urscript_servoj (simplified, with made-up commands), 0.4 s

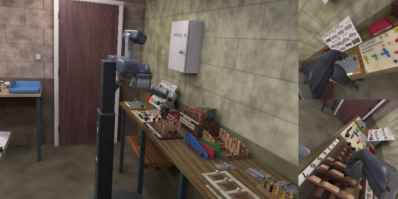R joints -78 78 110 109 -39 -95 -135, 355 11 95, 13 0 -99, -6 100 -1, 0, tips 15 40 124, 24 55 126, 6 54 125, -10 42 56, -22 42 51. L joints 107 59 -29 91 66 -109 -28, 221 611 288, -1 0 -100, -97 -26 1, 96, tips 15 12 123, 21 -106 124, 4 -106 125, -13 -107 122, -28 -104 102. Torso joints 671. Base. Camera -466 -1918 710, 32 92 -22, 95 -32 7
right: servoj([-1.3600, 1.3620, 1.9223, 1.9083, -0.6875, -1.6619, -2.3500])
right: rq_move(255)
right: set_thumb([0.015, 0.040, 0.124])
right: set_index([0.024, 0.055, 0.126])
right: set_middle([0.006, 0.054, 0.125])
right: set_ring([-0.010, 0.042, 0.056])
right: set_little([-0.022, 0.042, 0.051])
left: servoj([1.8593, 1.0332, -0.5068, 1.5948, 1.1439, -1.9055, -0.4875])
left: rq_move(0)
left: set_thumb([0.015, 0.012, 0.123])
left: set_index([0.021, -0.106, 0.124])
left: set_middle([0.004, -0.106, 0.125])
left: set_ring([-0.013, -0.107, 0.122])
left: set_little([-0.028, -0.104, 0.102])
set_torso([0.671])
set_base([0.000, 0.000, 0.0000])

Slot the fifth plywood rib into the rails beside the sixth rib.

right: servoj([-1.3588, 1.3565, 1.9278, 1.9042, -0.6825, -1.6591, -2.3522])
right: rq_move(214)
right: set_thumb([0.015, 0.031, 0.125])
right: set_index([0.024, 0.063, 0.125])
right: set_middle([0.006, 0.063, 0.125])
right: set_ring([-0.010, 0.041, 0.062])
right: set_little([-0.022, 0.040, 0.058])
set_base([0.000, 0.000, -0.0001])
